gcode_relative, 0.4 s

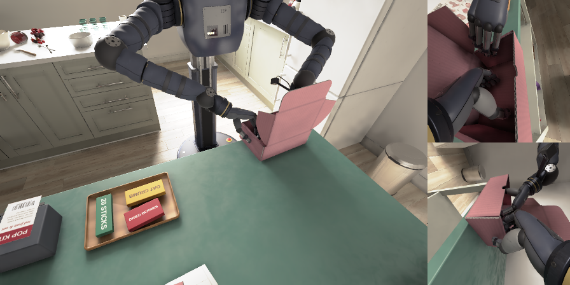R 559 -42 914, 66 14 -73, -6 99 13, 13, tips 17 37 123, 21 65 125, 4 64 125, -12 63 122, -28 61 109. L 540 87 877, 1 0 -100, -51 86 -1, 72, tips 15 -3 124, 21 -90 125, 4 -90 125, -13 -92 121, -28 -91 109. Base. Camera 1012 -368 1419, -67 26 -70, 36 93 0

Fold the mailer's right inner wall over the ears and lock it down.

T1 G91 G1 X-1.2 Y4.1 Z-1.0 A-1.7 B0.0 C0.0 S15.6
T1 M100 (thumb) 1.2 -8.9 2.5
T1 M100 (index) 0.1 7.3 1.3
T1 M100 (middle) 0.0 4.4 0.7
T1 M100 (ring) -0.1 3.5 0.3
T1 M100 (little) -0.1 2.1 0.0
T2 G91 G1 X0.0 Y0.0 Z0.0 A0.0 B0.0 C0.0 S70.4
